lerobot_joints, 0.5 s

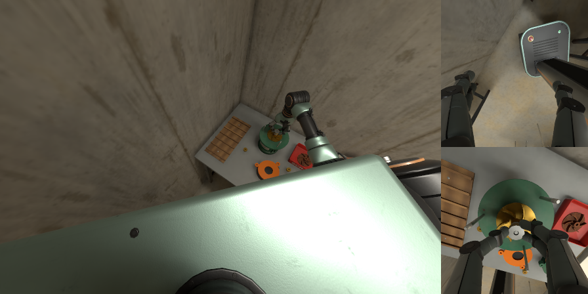R joints 10 29 85 29 -95 112, 464 -419 173, 0 1 -100, -42 -91 -1, 17, tips 0 -17 145, 12 16 146, -12 18 147. L joints -58 10 116 6 -58 80, 70 275 53, 0 0 -100, -27 -96 0, 126, tips 0 75 146, 12 -74 147, -12 -74 147. Torso joints 907. Base. Camera 112 -15 867, 42 -10 -90, -23 -97 0
{"right_j1.pos": 9.6, "right_j2.pos": 28.9, "right_j3.pos": 85.4, "right_j4.pos": 28.9, "right_j5.pos": -95.4, "right_j6.pos": 112.4, "right_grip.pos": 13, "right_thumb_x.pos": 0.0, "right_thumb_y.pos": -17.0, "right_thumb_z.pos": 145.1, "right_index_x.pos": 11.5, "right_index_y.pos": 15.7, "right_index_z.pos": 145.8, "right_middle_x.pos": -11.5, "right_middle_y.pos": 18.4, "right_middle_z.pos": 146.8, "left_j1.pos": -57.7, "left_j2.pos": 10.1, "left_j3.pos": 115.5, "left_j4.pos": 6.3, "left_j5.pos": -57.6, "left_j6.pos": 79.6, "left_grip.pos": 100, "left_thumb_x.pos": 0.0, "left_thumb_y.pos": 75.0, "left_thumb_z.pos": 145.5, "left_index_x.pos": 11.5, "left_index_y.pos": -73.6, "left_index_z.pos": 146.7, "left_middle_x.pos": -11.5, "left_middle_y.pos": -73.9, "left_middle_z.pos": 146.8, "t1.pos": 906.5, "forward.pos": 0.0, "left.pos": 0.0, "turn_left.pos": 0.0}

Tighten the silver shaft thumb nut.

{"right_j1.pos": 9.5, "right_j2.pos": 28.9, "right_j3.pos": 85.7, "right_j4.pos": 28.9, "right_j5.pos": -96.0, "right_j6.pos": 118.1, "right_grip.pos": 1, "right_thumb_x.pos": 0.0, "right_thumb_y.pos": 3.6, "right_thumb_z.pos": 135.3, "right_index_x.pos": 11.5, "right_index_y.pos": 4.4, "right_index_z.pos": 141.3, "right_middle_x.pos": -11.5, "right_middle_y.pos": 0.4, "right_middle_z.pos": 139.8, "left_j1.pos": -57.8, "left_j2.pos": 10.2, "left_j3.pos": 115.5, "left_j4.pos": 6.4, "left_j5.pos": -57.4, "left_j6.pos": 79.6, "left_grip.pos": 100, "left_thumb_x.pos": 0.0, "left_thumb_y.pos": 75.2, "left_thumb_z.pos": 145.4, "left_index_x.pos": 11.5, "left_index_y.pos": -74.1, "left_index_z.pos": 146.5, "left_middle_x.pos": -11.5, "left_middle_y.pos": -74.0, "left_middle_z.pos": 146.7, "t1.pos": 906.6, "forward.pos": 0.0, "left.pos": 0.0, "turn_left.pos": 0.0}
